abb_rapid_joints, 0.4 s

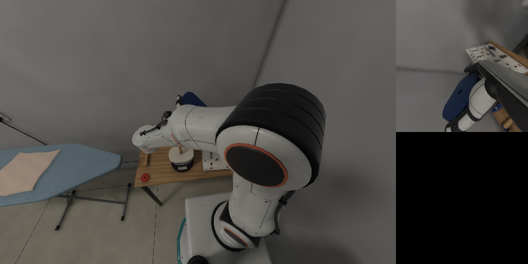R joints -47 5 129 -104 100 -138, 535 93 495, 95 -30 5, -23 -80 -55, 136, tips 21 -24 168, 33 169 168, 5 162 173, -22 181 159, -51 170 127. Torso joints 578. Base. Camera 17 148 920, 64 -8 -76, -13 -99 0
MoveAbsJ [-47.3,4.7,129.0,-103.9,99.9,-137.7], vmax, fine, tool0;
g_MoveTo 136.3;
Set_thumb [20.8,-24.3,168.2];
Set_index [32.7,168.8,167.6];
Set_middle [4.8,162.0,173.1];
Set_ring [-21.7,181.2,158.9];
Set_little [-51.2,169.9,126.9];
Set_torso [577.7];
Set_base [0.0,0.0,0.0];

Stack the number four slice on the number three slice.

MoveAbsJ [-55.0,9.2,134.7,-114.0,105.4,-148.5], vmax, fine, tool0;
Set_thumb [20.8,-16.0,171.3];
Set_index [32.2,168.0,168.2];
Set_middle [5.8,150.3,175.2];
Set_ring [-21.5,180.7,159.2];
Set_little [-51.2,170.1,126.8];
Set_base [0.0,-0.1,0.0];
